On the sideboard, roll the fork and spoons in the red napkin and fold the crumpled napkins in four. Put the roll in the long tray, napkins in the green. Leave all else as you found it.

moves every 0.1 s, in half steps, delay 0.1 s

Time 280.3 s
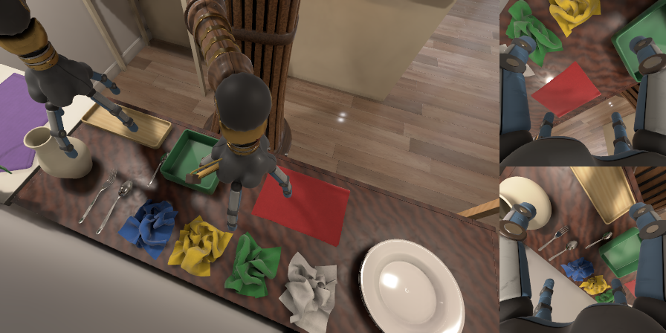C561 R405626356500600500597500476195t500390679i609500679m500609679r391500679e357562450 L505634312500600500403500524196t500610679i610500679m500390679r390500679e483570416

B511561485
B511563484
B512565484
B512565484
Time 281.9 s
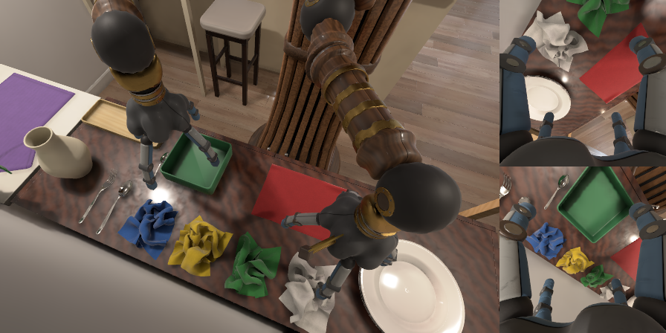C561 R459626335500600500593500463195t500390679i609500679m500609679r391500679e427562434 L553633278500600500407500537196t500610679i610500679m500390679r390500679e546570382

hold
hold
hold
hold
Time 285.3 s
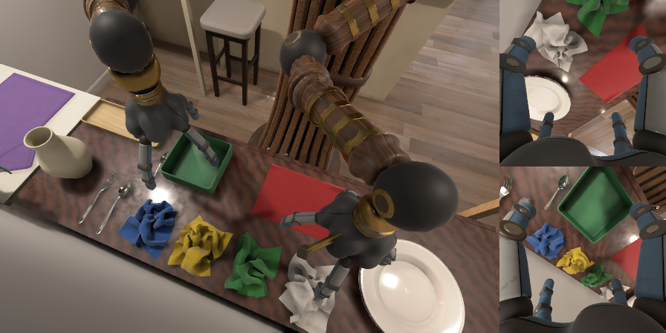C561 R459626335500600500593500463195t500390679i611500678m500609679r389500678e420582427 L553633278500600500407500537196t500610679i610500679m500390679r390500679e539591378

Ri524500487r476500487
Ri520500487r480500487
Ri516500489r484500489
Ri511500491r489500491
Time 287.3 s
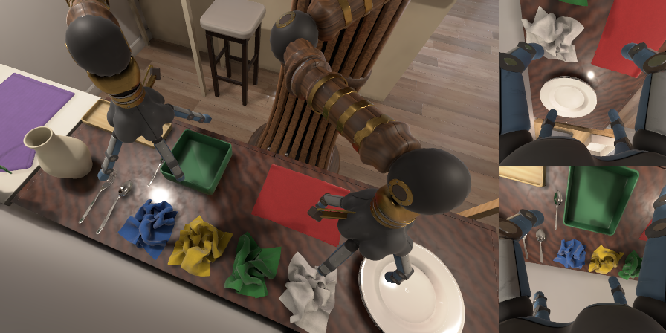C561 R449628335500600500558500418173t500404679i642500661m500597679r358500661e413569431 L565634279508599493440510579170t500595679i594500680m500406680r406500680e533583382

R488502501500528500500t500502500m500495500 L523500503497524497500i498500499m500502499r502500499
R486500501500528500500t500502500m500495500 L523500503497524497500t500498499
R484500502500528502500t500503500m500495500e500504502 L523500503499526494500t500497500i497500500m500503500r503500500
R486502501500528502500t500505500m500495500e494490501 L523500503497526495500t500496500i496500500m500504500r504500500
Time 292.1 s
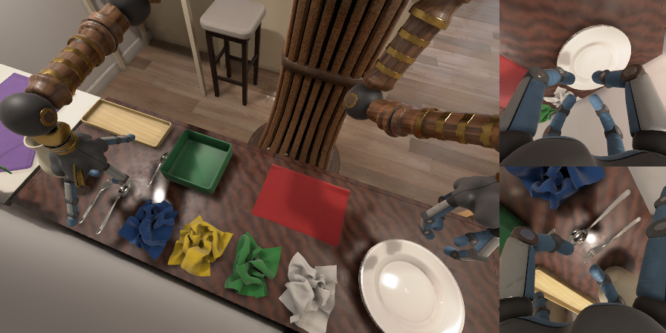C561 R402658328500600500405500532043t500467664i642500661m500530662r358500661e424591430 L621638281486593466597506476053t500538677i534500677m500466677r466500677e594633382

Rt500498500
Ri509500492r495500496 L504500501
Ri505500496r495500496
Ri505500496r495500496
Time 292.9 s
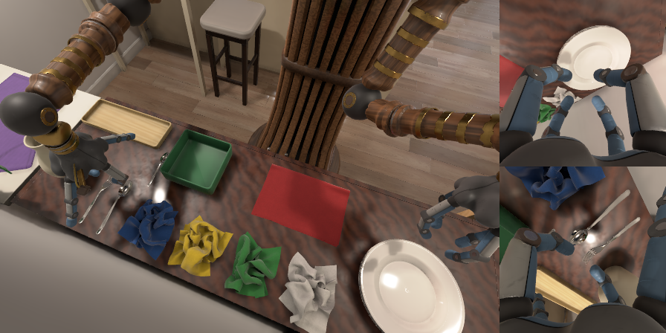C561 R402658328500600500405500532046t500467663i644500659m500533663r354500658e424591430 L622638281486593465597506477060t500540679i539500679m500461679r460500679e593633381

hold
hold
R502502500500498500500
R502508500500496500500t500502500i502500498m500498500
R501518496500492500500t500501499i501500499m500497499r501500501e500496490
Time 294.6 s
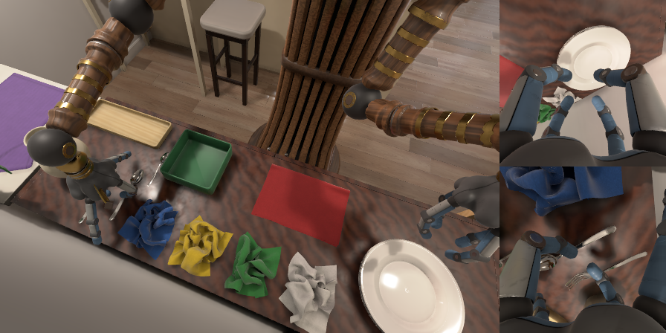C561 R400679322500600500400500506031t500475662i645500658m500525662r355500659e427592423 L622639281486593465597506477060t500540679i539500679m500461679r460500679e593632381

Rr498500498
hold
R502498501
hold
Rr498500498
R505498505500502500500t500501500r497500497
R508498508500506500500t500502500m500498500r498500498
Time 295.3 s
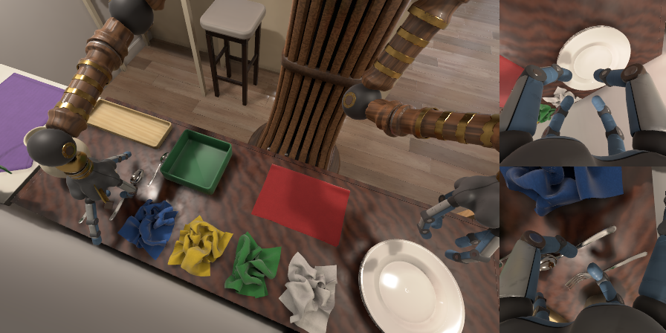C561 R400678322500600500400500506032t500474663i645500657m500526663r356500660e427592423 L622639281486593465597506477060t500540679i539500679m500461679r460500679e593633381

R513496513500514500500t500503499i499500501m500496498r498500498
R519496518500520500500t500502500i501500500m500498500r497500497
R524498523500526502500t500502499i500500501m500497499r497500497
R525498527500528502500t500506496i494500505m500492495r501500500
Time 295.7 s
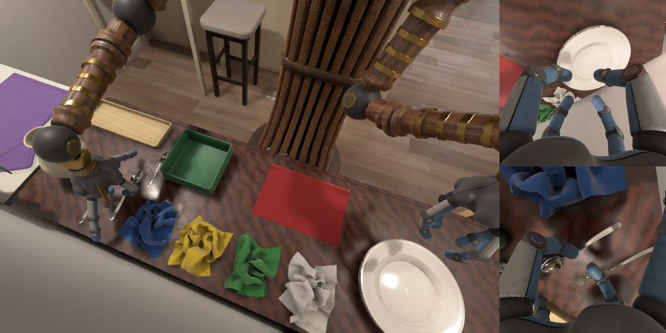C561 R403678325500600500401500516027t500477662i646500657m500523662r357500661e428595426 L622639281486593465597506477060t500540679i539500679m500461679r460500679e593633381

R522506522500522500500t500501500i499500501m500499500r497500497
R513512513500514500500t500503498i498500502m500495497r498500498
R510516506t500498503i503500497m500503504r493500494 L502500501
R505518503t500501500i500500499m500498500r495500496e501500494
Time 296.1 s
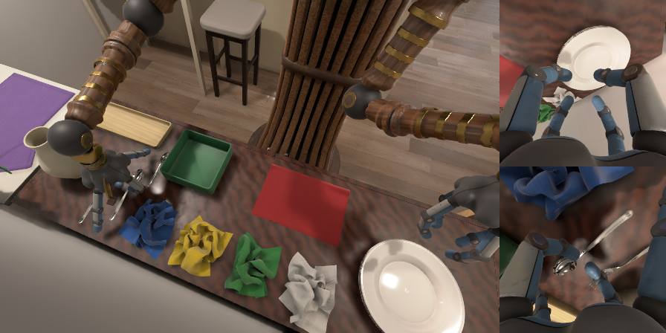C561 R407680329500600500405500533020t500480661i644500659m500519660r360500663e431600431 L622638281486593465597506477060t500540679i539500679m500461679r460500679e593632381

R502516501500500500500t500498502i502500498m500503503r495500496
R500512502i505500496r497500497
R502506501i505500496
R502502501
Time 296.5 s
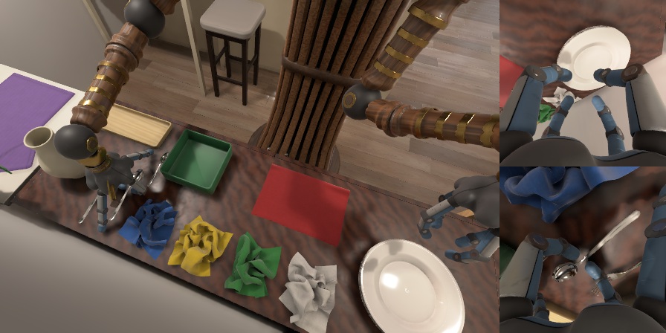C561 R407684330500600500406500533022t500479662i643500661m500520662r356500659e432601431 L622639281486593465597506477060t500540679i539500679m500461679r460500679e593633381

R502500501r496500497
Ri501500499
Rr498500498
hold
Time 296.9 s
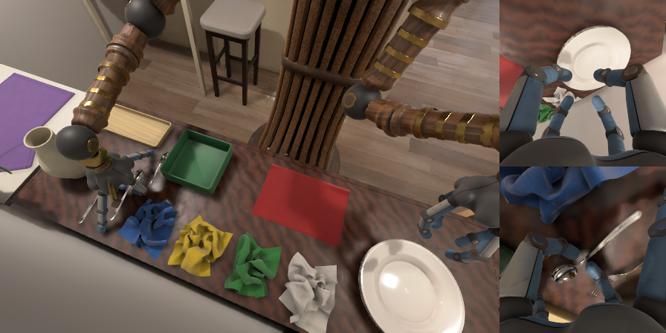C561 R407685330500600500406500533023t500478662i645500659m500521663r355500658e432601431 L622639281486593465597506477060t500540679i539500679m500461679r460500679e593633381

hold
R502500501
R502502501
hold
hold
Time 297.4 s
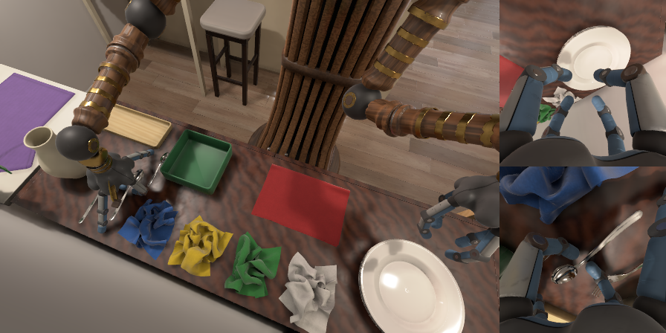C561 R407685330500600500406500533023t500478662i645500659m500521663r354500657e432601431 L622639281486593465597506477060t500540679i539500679m500461679r460500679e593633381

Rt500502500m500498500
Rt500504500m500495500
Rt500504500
Rt500504500m500495500
Rt500504500m500495500
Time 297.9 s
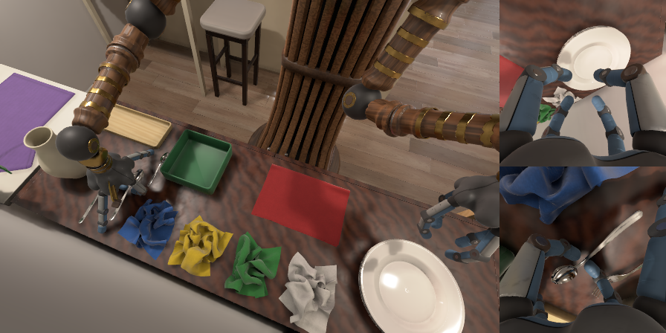C561 R407685330500600500406500533015t500482662i645500659m500517663r354500657e432601431 L622639281486593465597506477060t500540679i539500679m500461679r460500679e593633381

Rt500504500m500495500
Rt500504500m500495500
Rt500504500m500495500
Rt500504500m500495500
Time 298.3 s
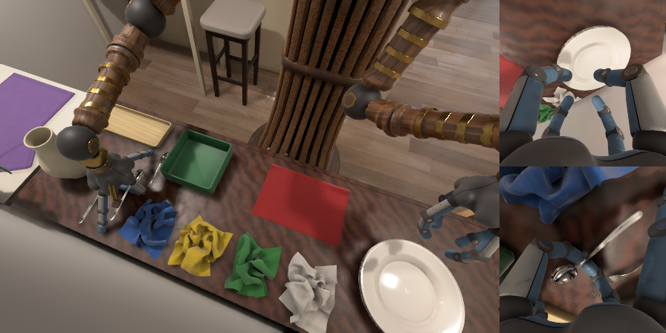C561 R407685330500600500406500533004t500487662i645500659m500511662r354500657e432601431 L622639281486593465597506477060t500540679i539500679m500461679r460500679e593633381

Rt500504500m500496500
Rt500499500m500499500
Rt500501499i500500499m500498498r502500502
Rt500504497i497500503m500494495r507500506
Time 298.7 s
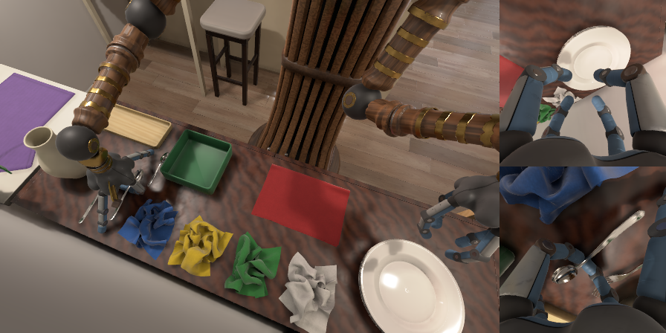C561 R407685330500600500406500533000t500490663i645500659m500508663r354500657e432601431 L622639281486593465597506477060t500540679i539500679m500461679r460500679e593633381

Rt500506496i493500506m500492494r507500506
Ri492500506r508500506
Rt500503498i491500507r508500506
Ri492500506r508500506
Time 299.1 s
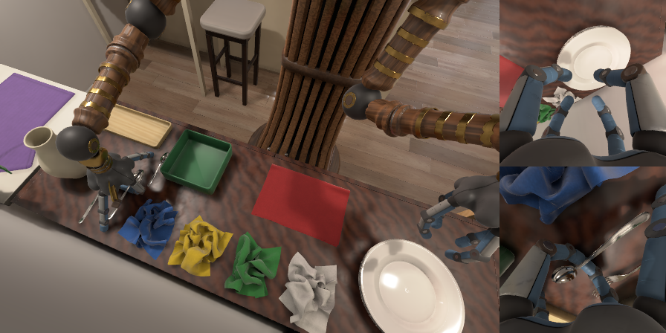C561 R407685330500600500406500533000t500492661i638500665m500505661r361500663e432601431 L622639281486593465597506477060t500540679i539500679m500461679r460500679e593633381

Ri492500506r508500506
Ri493500505m500494496r508500506
Ri498500502r506500504
R504502501t500500498i501500499m500499498r502500501
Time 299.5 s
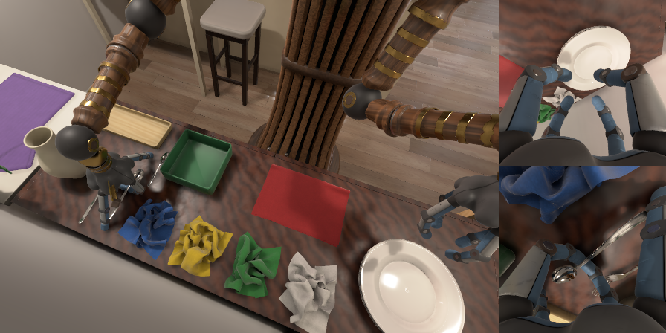C561 R407685330500600500406500533000t500492662i635500667m500505661r364500666e432601431 L622639281486593465597506477060t500540679i539500679m500461679r460500679e593633381

Rt500494500i509500492m500507500r498500498
Rt500491501i505500496m500513502r491500493
Ri505500496r492500494
Rt500495501i506500495r492500493
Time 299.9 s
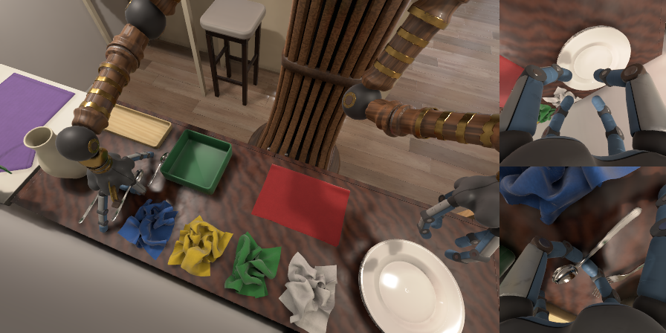C561 R407685330500600500406500533010t500484662i641500662m500513662r358500661e432601430 L622639281486593465597506477060t500540679i539500679m500461679r460500679e593633381

R502496501r497500497
Ri503500497m500502501r499500499
Rm500501500
hold
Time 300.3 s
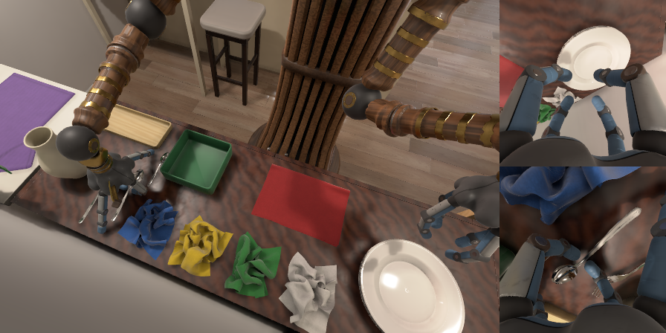C561 R407685330500600500406500533017t500481663i645500658m500518663r354500657e432601431 L622638281486593465597506477060t500540679i539500679m500461679r460500679e593633381

hold
hold
hold
R502494501
R504492501
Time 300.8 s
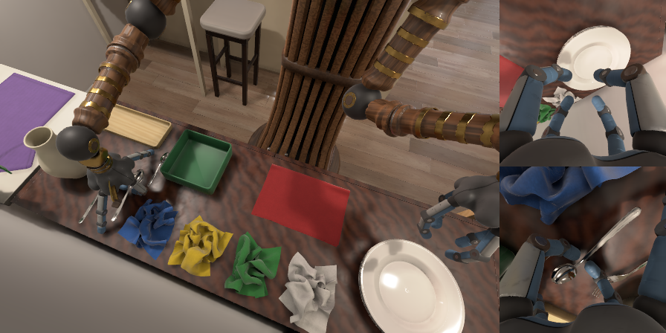C561 R407685330500600500406500533018t500481663i646500658m500519663r354500658e432601431 L622639281486593465597506477060t500540679i539500679m500461679r460500679e593633381

R502492500
R502492500
hold
hold
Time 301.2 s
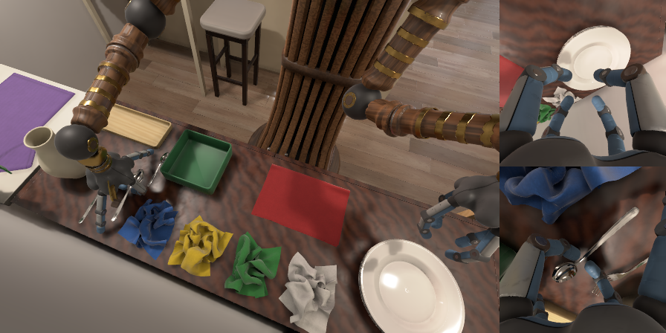C561 R407684329500600500406500533018t500481663i646500657m500519663r354500658e432601431 L622639281486593465597506477060t500540679i539500679m500461679r460500679e593633381

hold
Rt500505500m500495500
hold
Rt500505500m500495500
Rt500505500m500495500
Rt500505500m500495500
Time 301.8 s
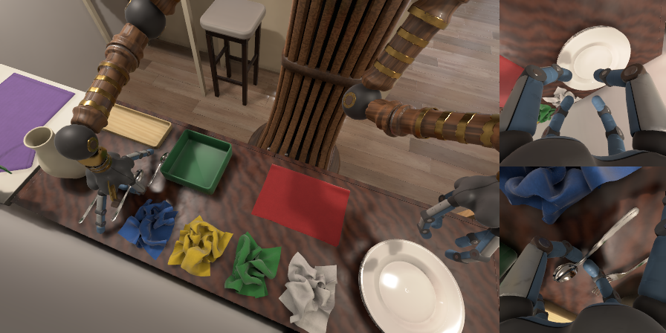C561 R407684329500600500406500533009t500486663i646500657m500514663r354500658e432601431 L622639281486593465597506477060t500540679i539500679m500461679r460500679e593633381

Rt500505500m500495500
Rt500501499m500498498
Rt500502497i497500503m500495495r503500503
Rt500504496i492500506m500492493r507500506
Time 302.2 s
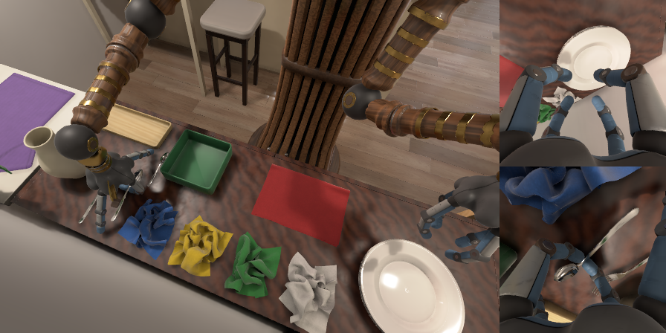C561 R407684329500600500406500533002t500490664i646500657m500511664r354500658e432601431 L622639281486593465597506477060t500540679i539500679m500461679r460500679e593633381

Rt500504496r507500506
Rt500505497i492500506r508500506
Ri492500506r508500506
Ri492500505r508500506
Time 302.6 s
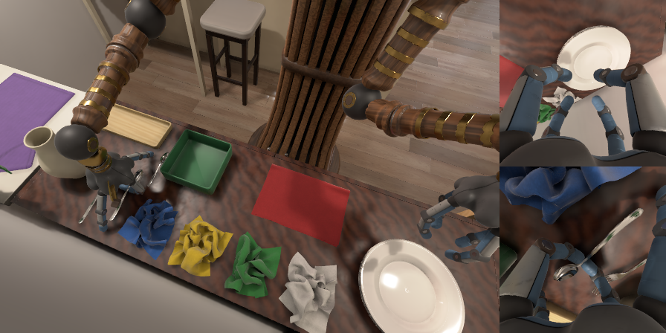C561 R407684329500600500406500533000t500490662i638500663m500510662r360500663e432601431 L622639281486593465597506477060t500540679i539500679m500461679r460500679e593633381

Ri492500505m500496497r508500505
Ri492500505m500496498r508500505
Ri492500505r508500505
R502496501t500503498i492500505r508500505
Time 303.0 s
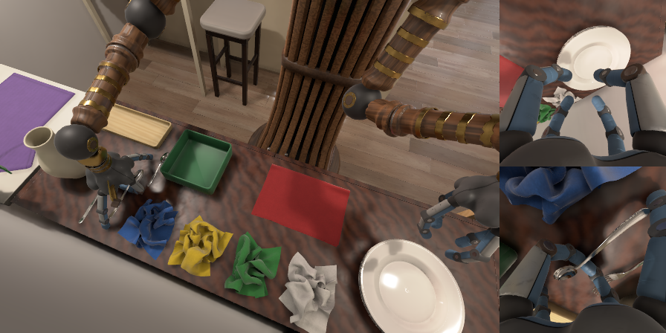C561 R407684329500600500406500533000t500493661i630500669m500507660r369500669e432601431 L622639281486593465597506477060t500540679i539500679m500461679r460500679e593633381

R502490501i491500505m500495497r508500505
R502486501i491500504r506500503
R502484501i493500503r504500502
R502486501i496500502r503500501
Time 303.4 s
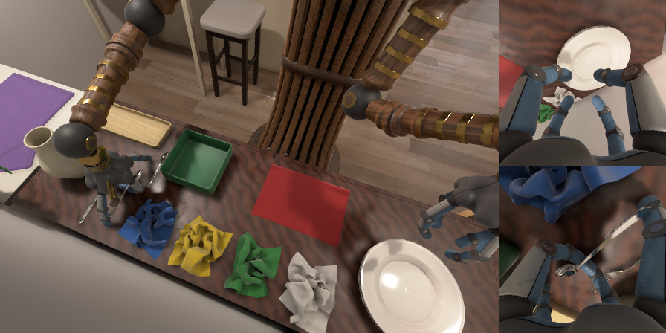C561 R407682329500600500406500533000t500492662i620500675m500507661r377500674e432600431 L622639281486593465597506477060t500540679i539500679m500461679r460500679e593633381

Rr504500501
Rr504500501
R500496502t500502498m500497498r504500502
Rt500501500i503500498m500499500r499500500
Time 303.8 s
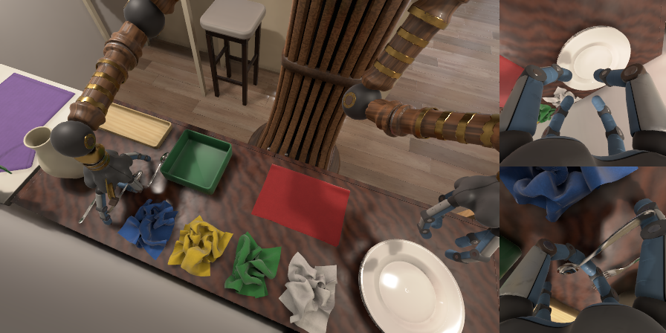C561 R407681329500600500406500533000t500492662i616500677m500507661r382500676e431600431 L622639281486593465597506477060t500540679i539500679m500461679r460500679e593633381

Ri507500497r494500497
R504498501t500502499i509500496r492500496
R504506501t500503498m500497498
R502512501i501500499r498500499
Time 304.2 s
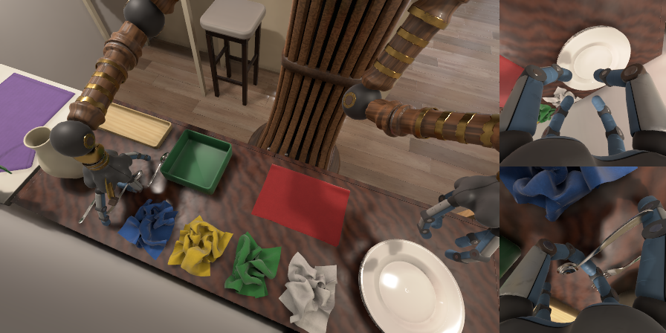C561 R407681330500600500406500533000t500491663i622500674m500508662r378500674e431600431 L622639281486593465597506477060t500540679i539500679m500461679r460500679e593633381

R502514501i498500501m500496498r502500501
R502512501i497500501r503500502
R502508501t500503497i496500502m500496497r504500502
Rt500504497i495500503m500495497r506500503
